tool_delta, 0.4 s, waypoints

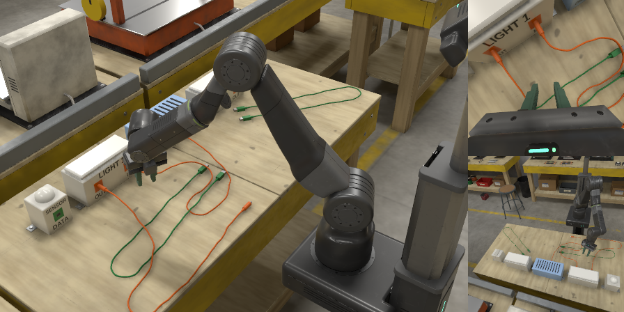R -275 1030 1253, -12 96 24, 89 0 45, 30. Base. Camera 1987, -1 61 80, 100 2 0

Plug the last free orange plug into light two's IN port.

R429614488484499555500 B500500500
